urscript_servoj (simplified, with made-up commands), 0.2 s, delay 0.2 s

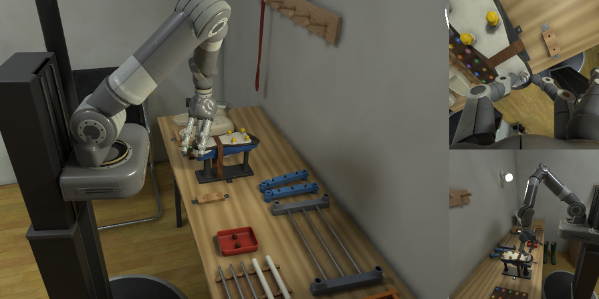R joints 6 42 64 126 -70 56 -170, 343 315 200, 0 0 -100, -35 -94 0, 27, tips 0 -26 175, 30 124 157, 0 24 178, -30 124 157. Torso joints 825. Base. Camera 305 -910 937, 8 84 -54, 100 -8 2
servoj([0.0990, 0.7402, 1.1134, 2.1979, -1.2135, 0.9707, -2.9604])
rq_move(210)
set_thumb([0.000, -0.026, 0.175])
set_index([0.030, 0.124, 0.157])
set_middle([0.000, 0.024, 0.178])
set_ring([-0.030, 0.124, 0.157])
set_torso([0.825])
set_base([0.000, 0.000, 0.0000])

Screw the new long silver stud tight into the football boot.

servoj([0.0893, 0.7480, 1.0985, 2.2023, -1.2275, 0.9566, -2.9422])
rq_move(226)
set_thumb([0.000, -0.021, 0.175])
set_index([0.030, 0.125, 0.157])
set_middle([0.000, 0.018, 0.178])
set_ring([-0.030, 0.125, 0.157])
set_base([0.000, 0.000, 0.0005])
